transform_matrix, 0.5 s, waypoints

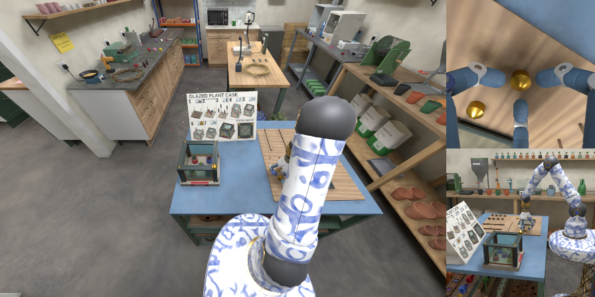R 418 -148 925, -1 1 -100, 100 2 -1, 36, tips 0 -27 132, 23 13 133, -22 13 133. Base. Head 0 49. Camera 18 151 1605, 66 0 -75, 0 -100 0
matrix: -0.017 1.000 -0.007 0.418 1.000 0.017 0.008 -0.148 0.008 -0.007 -1.000 0.925; gripper: 0.036; thumb: 0.000 -0.027 0.132; index: 0.023 0.013 0.133; middle: -0.022 0.013 0.133
base: 0.000 0.000 0.000
head: 0.000 0.849

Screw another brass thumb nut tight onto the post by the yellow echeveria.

matrix: -0.017 1.000 -0.004 0.418 1.000 0.017 0.007 -0.148 0.007 -0.004 -1.000 0.908; thumb: 0.000 -0.024 0.132; index: 0.022 0.013 0.133; middle: -0.021 0.012 0.133
head: -0.002 0.849
